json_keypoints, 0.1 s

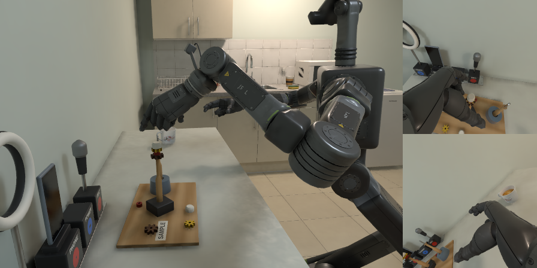R 481 -91 218, 25 94 -21, 97 -26 1, 96, tips 15 -10 124, 23 101 125, 6 104 125, -10 40 66, -21 39 60. L 491 407 273, 43 -44 -79, -64 -77 8, 68, tips 15 10 124, 15 -103 125, 6 -44 75, -10 -40 66, -21 -39 60. Base. Camera 146 1078 453, 32 -91 -27, -95 -33 -1
{"right": {"points": [450.9, -204.1, 243.3, 425.3, -75.8, 218.0, 537.4, -105.7, 218.8], "thumb": [15.1, -9.8, 123.7], "index": [23.2, 100.8, 125.3], "middle": [6.1, 103.9, 125.3], "ring": [-9.7, 40.5, 66.4], "little": [-21.5, 38.9, 59.5]}, "left": {"points": [439.3, 459.3, 367.4, 463.3, 372.9, 276.4, 519.3, 440.4, 269.6], "thumb": [15.2, 9.8, 123.7], "index": [15.5, -102.6, 124.6], "middle": [6.0, -43.7, 74.6], "ring": [-10.1, -40.2, 66.5], "little": [-21.3, -39.1, 60.0]}, "base": [0.0, 0.0, 0.000]}

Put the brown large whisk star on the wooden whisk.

{"right": {"points": [461.9, -158.9, 226.9, 445.2, -33.4, 201.6, 537.7, -57.3, 202.4], "thumb": [15.2, 2.0, 124.2], "index": [24.2, 87.7, 125.6], "middle": [6.1, 91.6, 125.3], "ring": [-9.7, 40.6, 66.5], "little": [-20.6, 39.1, 59.2]}, "left": {"points": [440.8, 476.9, 329.0, 467.3, 402.9, 231.4, 512.0, 459.8, 227.3], "thumb": [15.2, -1.5, 124.2], "index": [15.5, -89.9, 123.1], "middle": [5.9, -42.8, 75.1], "ring": [-10.2, -40.2, 66.7], "little": [-21.1, -39.1, 60.1]}}
